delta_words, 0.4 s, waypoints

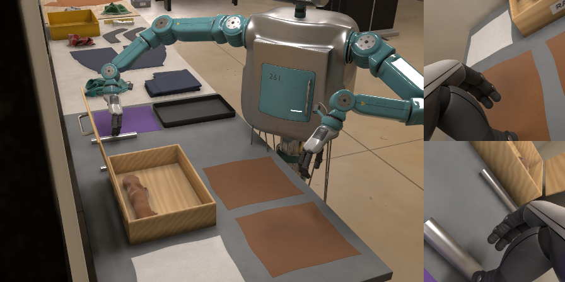R -386 833 1601, -16 98 -6, 32 -1 -95, 43, tips 15 18 124, 21 76 126, 4 76 126. L 300 744 1168, 0 100 0, 70 0 71, 47, tips 15 -15 125, 21 -78 125, 4 -78 125. Base. Camera 1736, 0 48 87, 100 0 0

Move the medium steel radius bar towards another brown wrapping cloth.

R left 5 down 38 away 3 open 1t500500500i500500500m500500500 L right 0t500500500i500500500m500501500 B500500500
